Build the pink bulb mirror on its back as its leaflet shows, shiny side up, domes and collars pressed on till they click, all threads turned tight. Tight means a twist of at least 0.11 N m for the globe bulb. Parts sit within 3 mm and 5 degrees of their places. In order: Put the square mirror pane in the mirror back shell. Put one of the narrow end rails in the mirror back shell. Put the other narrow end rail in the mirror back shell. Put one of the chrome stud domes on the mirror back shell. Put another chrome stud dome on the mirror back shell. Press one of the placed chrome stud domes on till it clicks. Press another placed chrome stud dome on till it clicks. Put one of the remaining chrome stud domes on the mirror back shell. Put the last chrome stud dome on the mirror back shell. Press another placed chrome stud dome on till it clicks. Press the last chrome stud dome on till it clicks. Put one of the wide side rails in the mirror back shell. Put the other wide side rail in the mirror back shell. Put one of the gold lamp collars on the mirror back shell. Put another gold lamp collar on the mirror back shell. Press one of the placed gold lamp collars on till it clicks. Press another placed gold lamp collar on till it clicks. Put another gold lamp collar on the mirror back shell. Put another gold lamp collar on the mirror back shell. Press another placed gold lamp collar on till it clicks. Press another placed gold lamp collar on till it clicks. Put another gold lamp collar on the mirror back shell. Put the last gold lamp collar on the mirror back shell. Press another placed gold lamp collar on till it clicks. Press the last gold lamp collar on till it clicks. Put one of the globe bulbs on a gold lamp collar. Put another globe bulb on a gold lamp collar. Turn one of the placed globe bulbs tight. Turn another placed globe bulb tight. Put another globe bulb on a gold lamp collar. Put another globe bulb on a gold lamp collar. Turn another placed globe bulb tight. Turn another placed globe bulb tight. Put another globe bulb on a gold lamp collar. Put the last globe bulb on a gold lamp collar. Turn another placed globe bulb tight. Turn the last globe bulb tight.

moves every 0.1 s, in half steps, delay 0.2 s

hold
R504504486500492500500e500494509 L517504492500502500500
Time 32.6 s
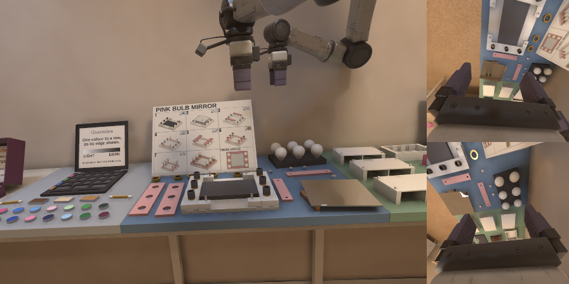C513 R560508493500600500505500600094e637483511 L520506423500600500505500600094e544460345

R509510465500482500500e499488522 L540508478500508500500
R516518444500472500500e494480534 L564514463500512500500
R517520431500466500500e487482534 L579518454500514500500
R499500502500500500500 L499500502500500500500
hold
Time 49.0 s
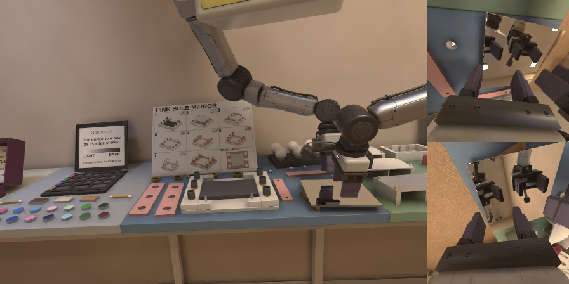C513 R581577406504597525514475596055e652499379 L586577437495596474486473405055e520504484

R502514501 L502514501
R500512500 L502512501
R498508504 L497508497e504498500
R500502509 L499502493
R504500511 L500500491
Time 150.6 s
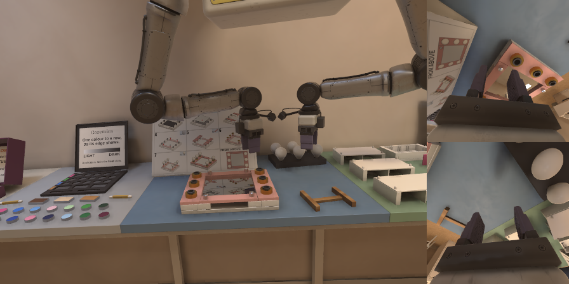C513 R582562472501600500547500588060e651500432 L533562470500600499531499405050e453513451

R532506586500464500500 L577510564500514500500
R532506586500464500500 L577510564500514500500
R531508588502462501500 L573508563503514499500
R530508585502462501500 L568508558503512499500
R529508583500464500500 L554508546500510500500
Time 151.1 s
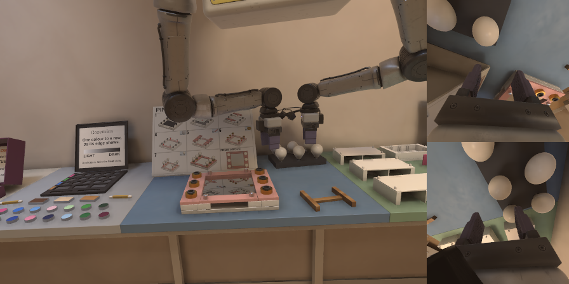C513 R590564495500600500515500599060e651494447 L553564487500600500518500402060e475514464

R529506578500468500500 L538504532500508500500
R523504562500474500500 L519502517
R516504544500482500500
R507502523500490500500
hold
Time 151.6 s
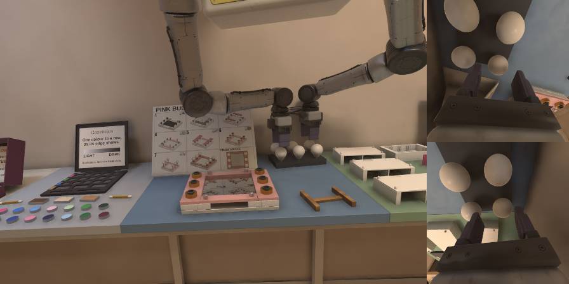C513 R597565513500600500488500599060e648489457 L562565495500600500513500401060e485513470

hold
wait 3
L497500501
L496500500
hold
hold
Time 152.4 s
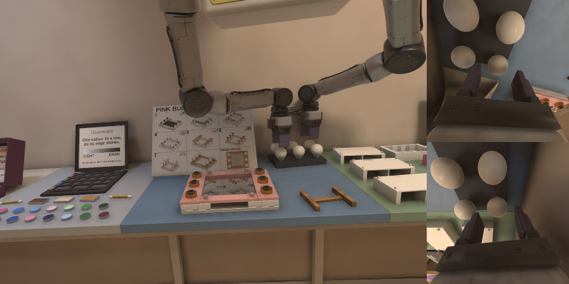C513 R597565514500600500487500599060e648489458 L562565495500600500513500401060e484513470

hold
R498526499 L503528499
R499552497500500500497 L504552500500500500497
R498558495 L503558497
R499546497 L503546499
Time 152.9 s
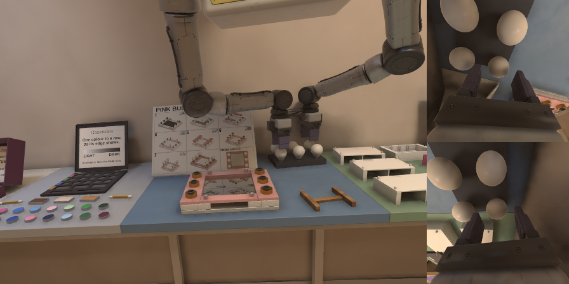C513 R597571514500600500487500599060e645491457 L562571495500600500513500401060e485513469

R499526502 L502526501
R499510502502500501497
R502500501 L500500500501500498497
R503498499500500500497
L499500502500500500497
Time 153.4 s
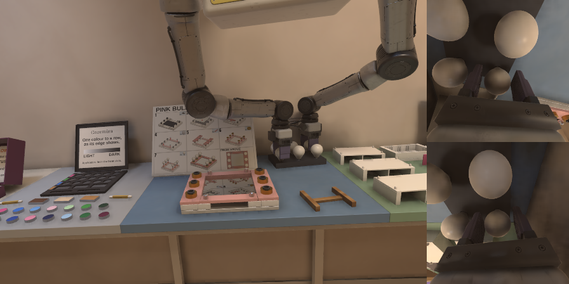C513 R597577514500600500487499599055e642493457 L563577494500600500513500401054e487514468

R500500500500500500497 L499500502
L500500500500500500497
R500500500500500500497
L500500500500500500497
R500500500500500500497
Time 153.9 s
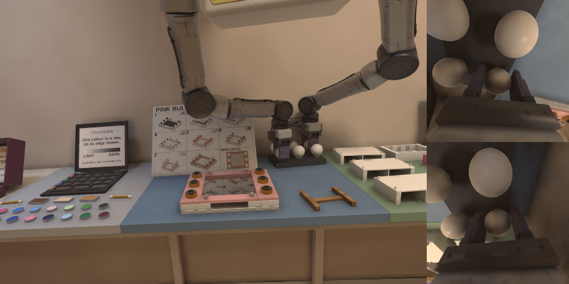C513 R597577514500600500487500599046e643493457 L562577494500600500513500401048e487514468

L500500500500500500497
R500500500500500500497 L500500500
L500500500500500500497
R500500500500500500497
R500500500500500500497 L500500500500500500497
R500500500500500500497 L500500500500500500497
R500500500500500500497 L500500500500500500497
R500500500500500500497 L500500500500500500497
R500494500500500500497 L500494500500500500497
R500472500500500500497e516484507 L500470500500500500497
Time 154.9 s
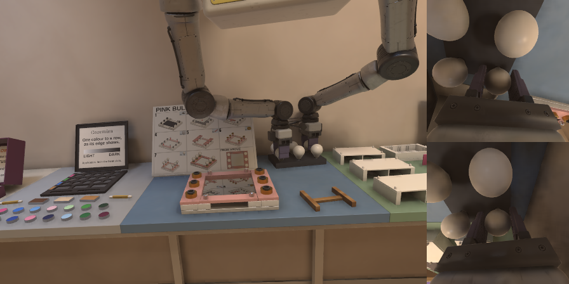C513 R597577514500600500487500599043e643493457 L562577494500600500513500401044e487514468

R500446500500498500497 L496448498500496500497
R498422499500490500497 L487438490500486500497
R493412490498480499497 L470442474499476502497
R481418474500468500500 L455462458499468502500
R471434457499456502500 L445482452500464500500
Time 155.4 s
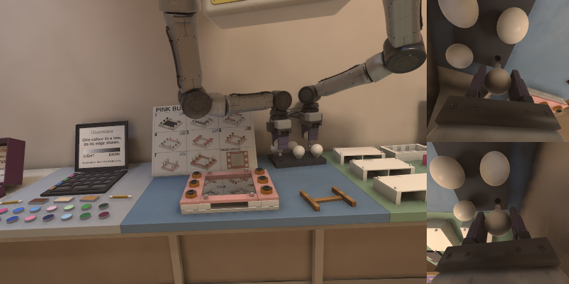C513 R597562513500600500480500598043e650487458 L560565492500600500522500402044e482514466

R459464438497450501500 L441494446498462499500
R455488430498450499500 L439498445500462500500
R452502426500448500500 L439498445499462502500
R452506426500448500500 L441498446499462502500
R451506428500450500500 L443498446500464500500
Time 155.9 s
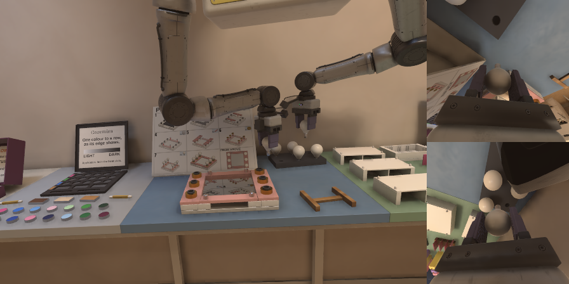C513 R586553498500600500440500580043e654484457 L544562478500600500554500416044e467517451

R449506427500450500500 L440500447500464500500
R450508425499448502500 L438500447500462500500
R452508426497448501500 L440498447500462500500e444484438
R453506427498450499500 L443498446500464500500
R451506428500450500500 L440498447499464502500
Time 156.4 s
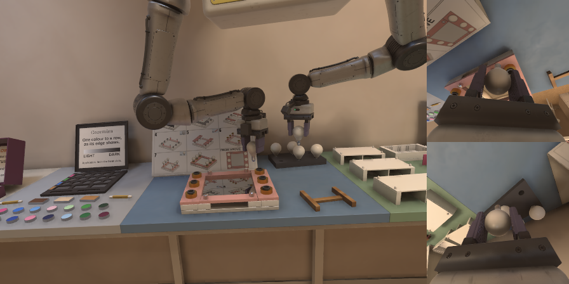C513 R573555478499600500410500543043e650488458 L528562464500600500579500439044e452514434

R452506426500450500500 L441498446499462502500
R452506426500448500500 L440498447500462500500
R452506426500448500500 L440498447500464500500
R451506428500450500500 L440498447500464500500
R451506428500450500500 L441498446500464500500
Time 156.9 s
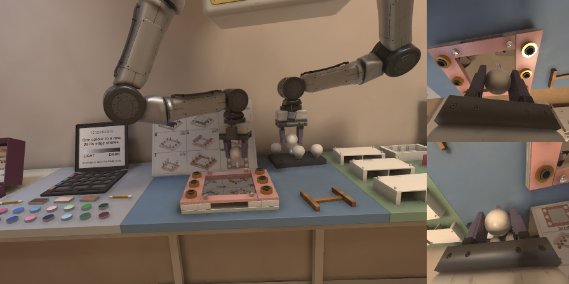C513 R560556459500600500400500497043e640492461 L512561450500600500595500469044e438506416

R452506426500450500500 L443498446500462500500
R452506426500450500500 L440498447500462500500
R452504426498450499500 L441498446500464500500e456440450
R451506428498448499500 L440498447500464500500e457438453
R451506428499448502500 L440498447500464500500e462436453
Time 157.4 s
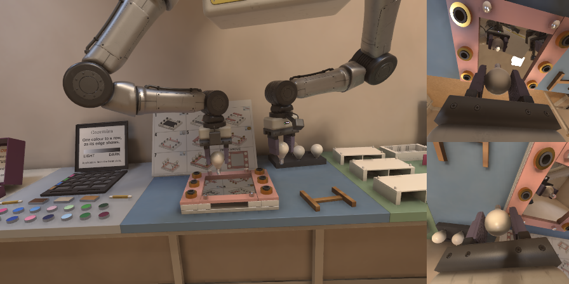C513 R547558439500600500412500452043e624497464 L496560436500600500600500503044e426492400

R453506427499450502500 L441498446500464500500e466432452
R455504430500452500500 L444498449499464502500e473434457
R460504441500460500500 L453498457499470502500e480446465
R471506457500470500500 L464502469502478501500e485458474
R486514476500484500500e477512488 L481512483502488501500
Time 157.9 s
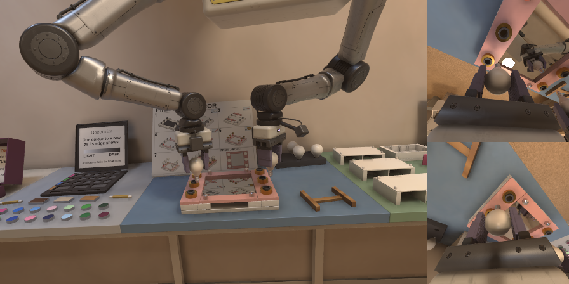C513 R535559421500600500441500419043e604502463 L481560422500600499594501535044e418475389

R494518493500494500497e498512484 L495518496500496500500
R502514501500500500497e507508488 L504514502500500500497
R502504501500500500497 L502504501500500500497
R500500500500500500497 L500500500500500500497
R500500500500500500497 L499500502500500500497
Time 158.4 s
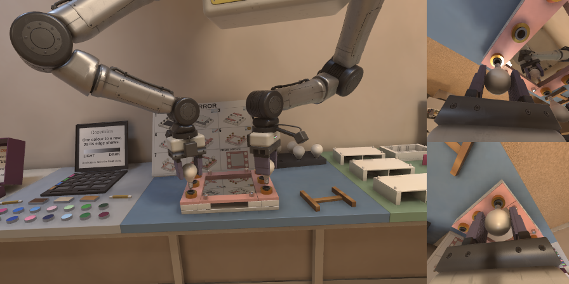C513 R533562418500600500447500415043e602504461 L479563420500600500592500540044e418474387

R499500502500500500497 L499500502500500500497
R500500500500500500497 L500500500500500500497
R500500500500500500497 L500500500500500500497
R502500501500500500497 L500500500500500500497
R500500500500500500497 L500500500500500500497
R500498500500500500497 L500500500500500500497
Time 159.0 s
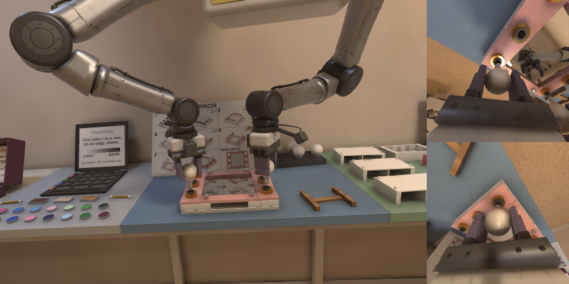C513 R533562418500600500448500415043e602504461 L479563420500600500592500540044e418474387

R500498500500500500497 L500500500500500500497
R500502500500500500497 L500502500500500500497
R496508498500500500497 L498506499500500500497
R497510497500500500497 L499510497500500500497
R498508499500500500497e506510485 L498508499500500500497
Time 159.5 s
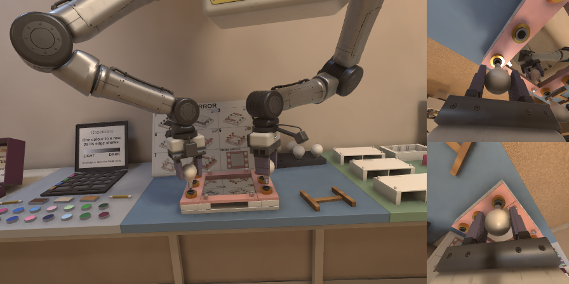C513 R533563418500600500448500415043e602504461 L479563420500600500592500540044e418474387

R500506500500500500497e513514480 L500506500501500498497
R500506500e512512479 L500506500
R500506500e508508486 L500506500500500500497
R500506500500500500497 L502506501500500500497
R500506500500500500497 L502504501500500500497
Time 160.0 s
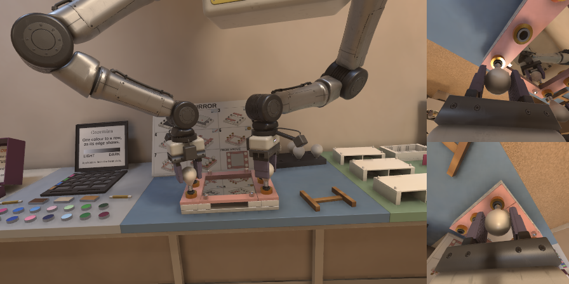C513 R533565418500600500448500415043e604506457 L479565420500600500592500540044e418475387

R500502500500500500497 L500502500
R500500500500500500497
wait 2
R500500500500500500497
R500502500500500500497 L500502500
R500510500500500500497 L500508500
R500514500500512500497 L500514500498510499500
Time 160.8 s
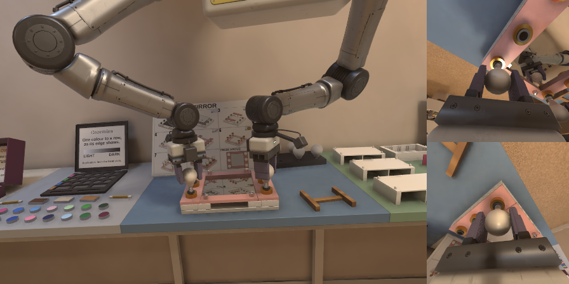C513 R533566418500600500448500415043e604507456 L479566420500600500592500540044e419475387

R500510500500552500497 L500512500500550500500
R500504500500590500500 L502504501500592500500
R500504500500610500500 L502504501500612500500
R500504500500614500500 L500504500500614500500
R500504500500616500500 L500504500500614500500
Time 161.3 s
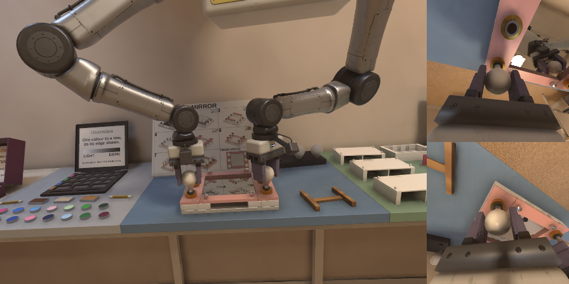C513 R533567418500600500411500455043e609512445 L479568420500600500599500486044e413477400

R500504500500616500500 L500504500500614500500
R500504500500616500500 L500504500500616500500
R500504500500614500500 L499504502501616498497
R500504500500614500500 L499504502501614498500
R500504500500614500500 L499504502502614501500e499510563
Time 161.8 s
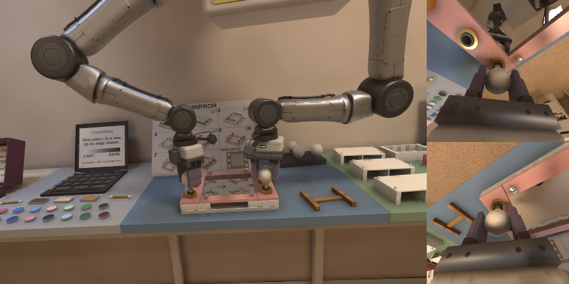C513 R533567418500600500416500554043e614518420 L479568420500600499538499408044e409480418

R500504500500616500500 L499504502502616501500
R500504500500616500500 L499504502500616500500
R501504498500614500500 L499504502503614499500
R501504498498614499500 L499504502503614499500
R501504498498616499500 L498504504501616498500
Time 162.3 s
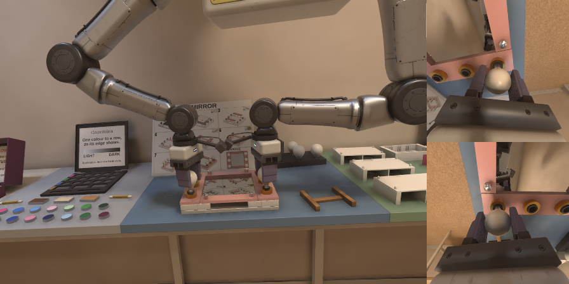C513 R533568418500600500505500600043e611519395 L479568420500600499440500420044e409481433

R501504498498616499500 L500504504500616500500
R501504498500614500500 L500504504503614499500
R501504498500614500500 L500504504503614499500
R501504498499614502500 L501504503501616498500
R501504498499614502500e445468432 L501504503501616498500
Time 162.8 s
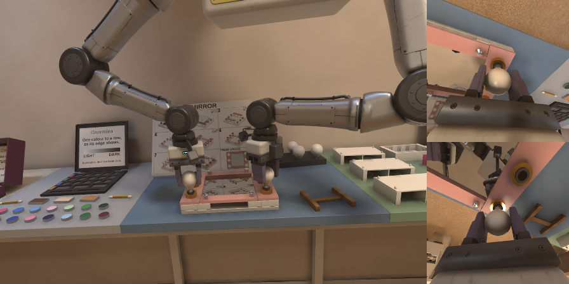C513 R533568418500600500589500546043e600514373 L479568420500600500401500512044e411483443

R501504498500616500500 L501504503501614498500
R501504498500616500500 L503502503501614498500
R501504498500614500500e431456448 L503502503500614500500
R501504498500604500510 L503504503500604500510
R501504498500564500500 L504504502501566498500
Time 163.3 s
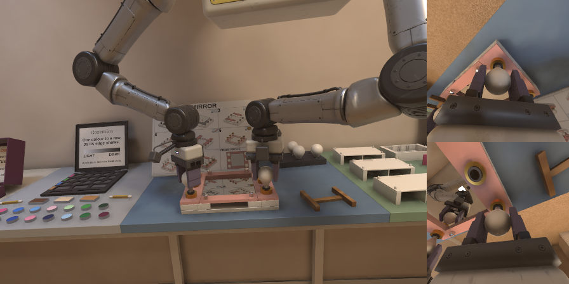C513 R533568418500600500585500447043e584504357 L479568420500600499460500592044e414485454

R501504498498524499500
hold
hold
L500500500
R499498502501490503500 L497498501500490500500
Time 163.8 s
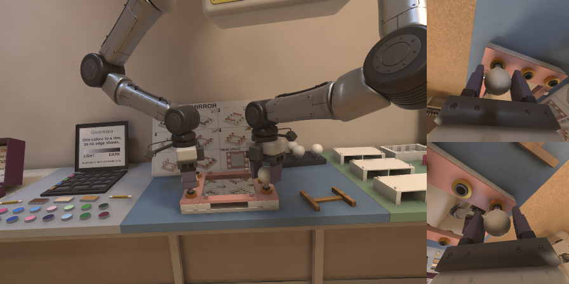C513 R533568417501600499566499425053e578500353 L479569420501600500488500599054e416485457

R499498502501450503500 L500500500500450500500
R500500500500408500500e564540539 L500500500499408502500
R502502501501390498500 L500500500499390502500
R502502501500388500500 L500500500500388500500
R500500500498388499500e566540564 L500500500500388500500
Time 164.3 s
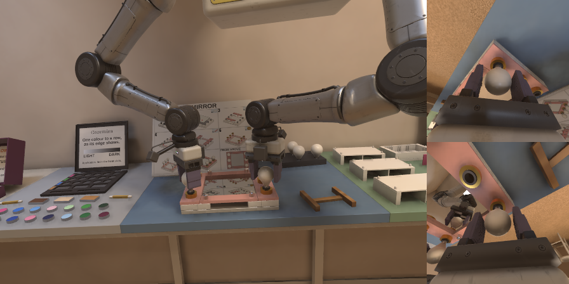C513 R533568418500600500596500471053e589507360 L479568420500600499437500578054e413484451

R500500500498386499500 L498500499500386500500
R502502501499386502500 L499500502500386500500
R500502500499388502500 L500500500500386500500
R500500500500388500500 L503502499500388500500
R499500502500388500500e538520587 L500500500500388500500e496496465
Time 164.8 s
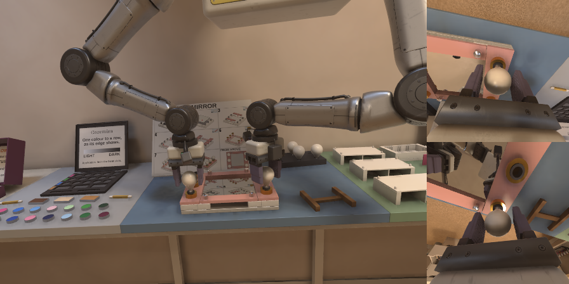C513 R533568417500600500573500568053e604516378 L479568420500600500401500485054e410483440

R500500500498388499500 L500500500500388500500
R500500500498386499500 L499500502500386500500
R498500499499386502500 L498500499500386500500
R500500500499388502500 L500500500500388500500
R501500503500388500500 L502500501500388500500
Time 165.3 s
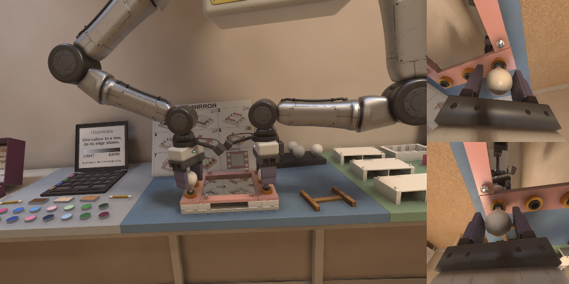C513 R533568417500600500477500597053e613519401 L479569420500600500463500407054e408481429

R500500500500388500500 L500500500500386500500
R498500499498388499500 L498500499500386500500
R498500499498388499500 L501500498498388499500
R499500502500388500500 L500500500500388500500
R500500500499388502497 L500500500500388500497
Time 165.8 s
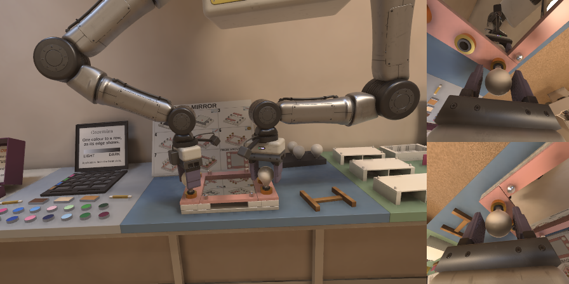C513 R533568417500600500405500530053e614518425 L479569420500600500561499421054e409479415

R500500500497386501497 L501500498500386500500e520492430
R499500502500386500500 L500500500500386500500
R499500502500388500500 L499500502500388500500
R499498497498398499500 L500500500500398500500
R500498500498438499497 L500500500500438500497
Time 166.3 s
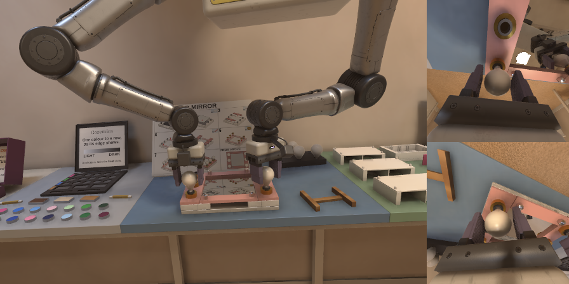C513 R533568418500600500426500433050e607510449 L479569420501600500599499513051e416477395

R500500500500478500500 L500500500500478500500
R500500500500498500497 L500500500500498500497
hold
R500500500500502500497 L500500500500502500497
hold
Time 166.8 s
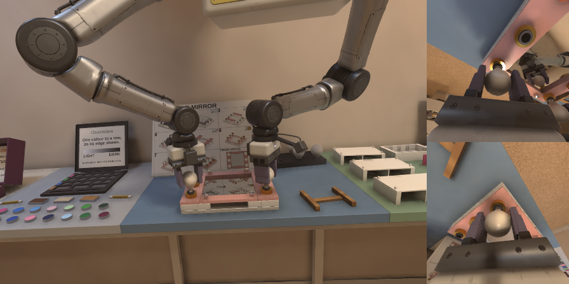C513 R533568418500600500447500415044e604507455 L479568420501600500592500540044e419476388

R500500500500500500497 L500500500500500500497
R500500500500500500497 L500500500500500500497
R500500500500500500497 L500500500500500500497
R498500499500510500497 L500500500500510500497
R498500499500550500497 L502500501500552500497
R498500499500592500497 L502502501500592500497e462510577
R498500499500612500497 L502502501500610500497
R498500499499614502500 L500502500500614500497
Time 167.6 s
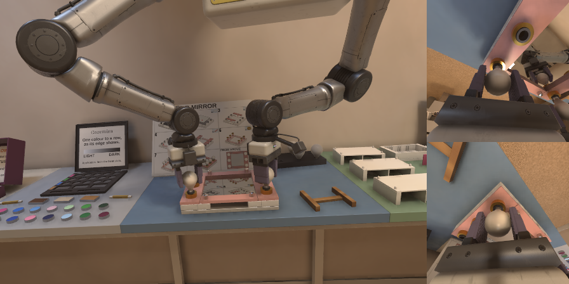C513 R533568418501600500429500430043e608511448 L479569420500600500599500516044e415477396

R500500500500614500500 L500502500500614500497
R500500500500616500500 L500502500500614500497
R500500500502614501500 L500502500500614500497
R500500500500614500497 L498502499503614499497
R500500500500614500500 L497500501503612499497
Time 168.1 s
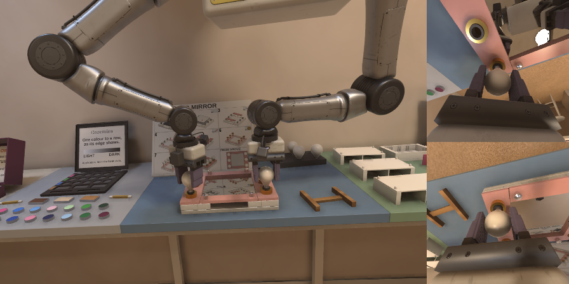C513 R533568418500600499404500527043e614518424 L479569420500600499564499423044e409480416

R500500500500614500497 L497502501500612500500
R502500501501612498497 L497502501501614503500
R502500501501612498497 L497502501502614501497
R503500499500614500500 L498502504500612500497
R503500499500614500500 L498502504500612500497
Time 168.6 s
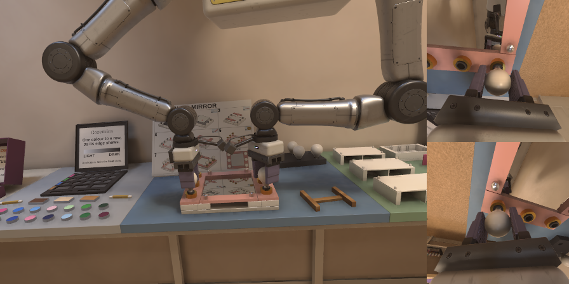C513 R533568418500600500474500597043e612519400 L479569420500600500466500406044e409482430

R503500499498614499500 L498502504503614499497e506506551
R501500498498612499500 L498502504503614499497
R501500498500612500500e460480423 L500502504502614501500
R501500498500612500497 L500502504500612500497
R501500498500614500500 L500502504501612498497
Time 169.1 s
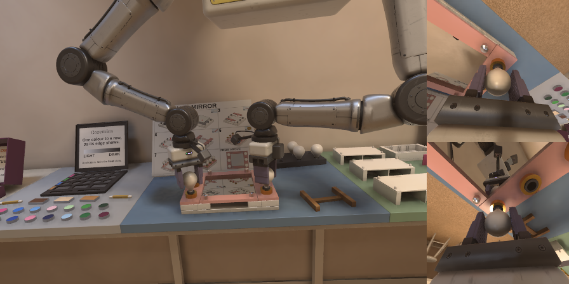C513 R533569418500600500571500571043e603515377 L479569420500600499402500482044e411483442

R501500498498614499500 L502502505501614498497
R501500498500614500500e439464436 L503502503503614499497
R501500498500612500500 L503502503501612498497
R501500498500612500500 L503502503501612498497
R501502498500602500510 L503502503500602500510
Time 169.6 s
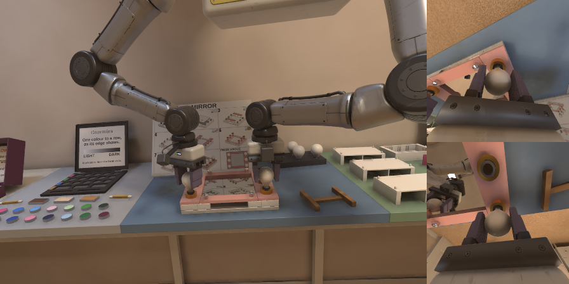C513 R533569418500600500597500475043e588506360 L479569420500600500435500576044e414485453

R501500498500564500500 L504502502500562500500
L504502502500522500500
hold
L504500502501500498500
R498500499
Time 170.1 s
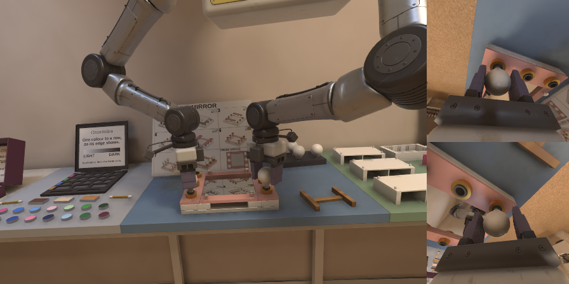C513 R533569417500600500566500425053e578500353 L479569420500600499488500599052e416486458

R498500499500490500500 L501500498500488500500
R500500500500450500500e540526524 L501500498500448500500
R499500502500408500500 L500500500500408500500
R501502503500390500500 L500500500500390500500
R500500500498386499500 L500500500500388500500
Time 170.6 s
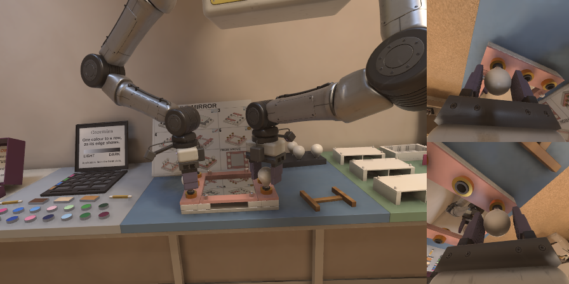C513 R533569417500600500582500443053e585505357 L479569420500600500464500593054e414485454

R500500500500386500500e567540567 L500500500498388499500
R500500500499388502500 L499500502498388499500
R502500501499388502500 L499500502500386500500
R500500500500388500500 L500500500499386502500
R500502500500388500500 L501500498499388502500
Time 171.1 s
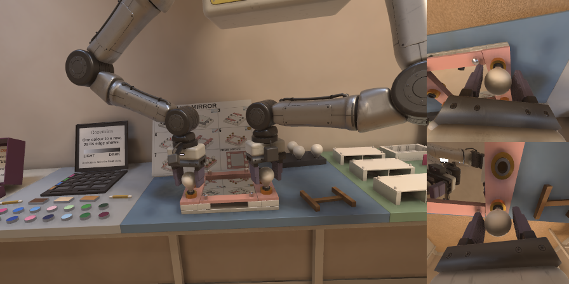C513 R533569418500600500591500542053e602514374 L479569421501600499401501517054e411483443

R499500502498388499500e540520588 L500500500500388500500
R500500500498386499500 L500500500500386500500
R499500502500386500500 L500500500500386500500
R500500500499388502500 L500500500500388500500e499496462
R500500500499388502500 L500500500500388500500
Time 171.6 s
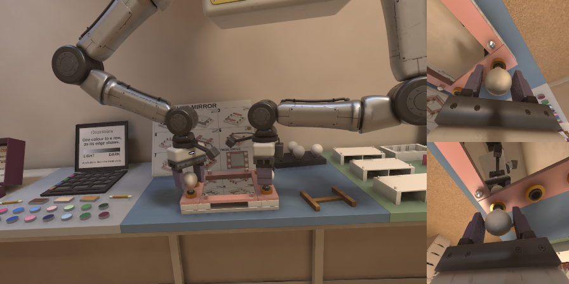C513 R533569417500600500509500600053e611519397 L479569420500600499436500423054e409482431

R499500502500388500500 L501500503500386500500
R500500500500386500500 L501500498500386500500
R500500500498386499500 L498500499499388502500
R499500502498388499500 L500500500500388500500
R497500501500388500500 L500500500500388500500
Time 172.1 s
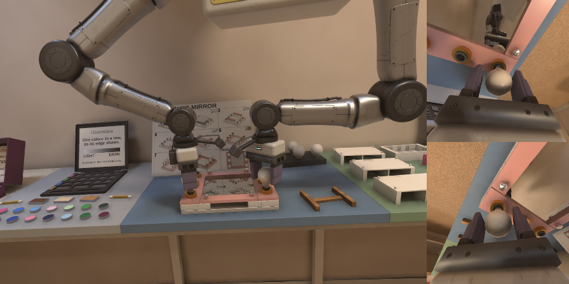C513 R533569417500600500418500558053e614518421 L479569420500600500534500406054e409480418

R498498499499388502497 L501500498500386500497
R500498500500388500500 L500500500500386500497
R500500500500388500500 L500500500500388500500e526492426
R498500499498388499497 L500500500500388500497
R500500500498398499500 L500500500500398500500
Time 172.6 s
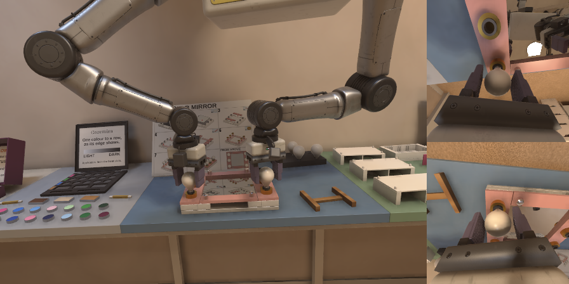C513 R533569418500600501409500459050e609512445 L479569420500600500598499482051e414478399

R500500500500438500497 L498500499500438500497
R500500500500478500500 L500500500500478500500
R500500500498498499497 L500500500500498500497
hold
R498500499500500500497 L500500500500502500497
